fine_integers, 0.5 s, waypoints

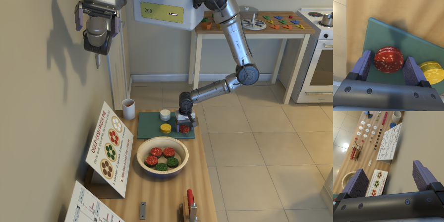R 609 22 727, 64 31 -70, 69 -63 35, 94. L 137 156 33, 0 0 -100, 58 -81 0, 69. Base. Camera 1296 525 1044, -74 -30 -60, -39 92 1
60902,2202,72738,25517,13413,12007,9400,13730,15566,3276,29920,9561,16,6865,0,0,0

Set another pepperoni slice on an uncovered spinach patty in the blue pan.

60899,2202,72734,25518,13414,12006,9400,13725,15561,3292,29924,9557,22,4950,-4,-10,1
